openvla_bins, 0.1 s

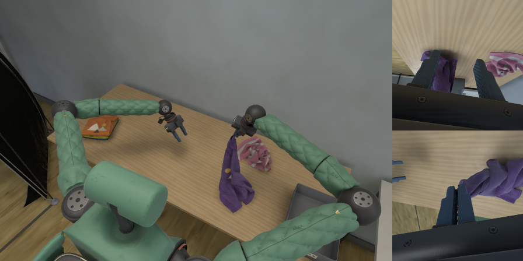R 202 19 1314, -26 41 87, 88 47 4, 4. L -82 37 1554, 46 79 40, 56 -61 56, 51. Base. Camera 1332, 1 -72 -70

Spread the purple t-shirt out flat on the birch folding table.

122 116 120 135 127 127 12 124 126 130 125 129 124 117 128 128 128
